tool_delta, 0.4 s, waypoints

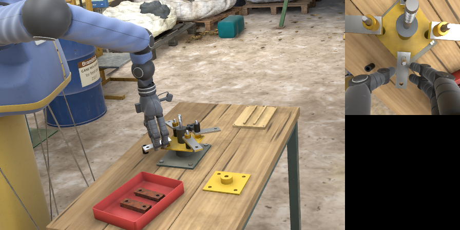R -146 730 1582, 3 100 0, 37 -1 -93, 33, tips 0 -28 176, 15 27 178, -15 27 178. Base. Camera 816, -5 37 93, 99 12 0

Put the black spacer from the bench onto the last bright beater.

R500491463500500500504t500498500i500501500m500502500 B500500500
